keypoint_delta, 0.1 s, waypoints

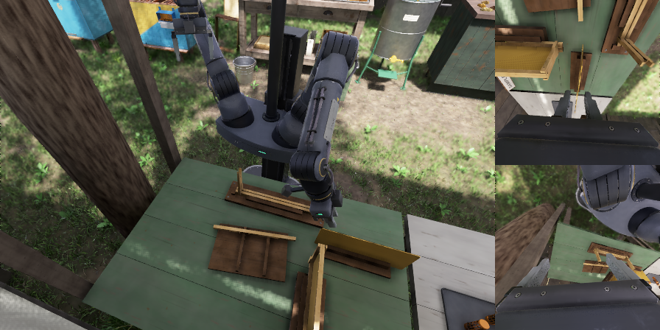R -200 396 885, 2 96 -30, 100 0 7, 110. L 235 627 344, 44 89 -13, 32 -2 95, 26. Base. Camera 845, -1 75 66, 100 2 0

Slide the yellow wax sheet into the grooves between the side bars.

R499500499502501503502499501 L554498460471513510471513511 B500500500
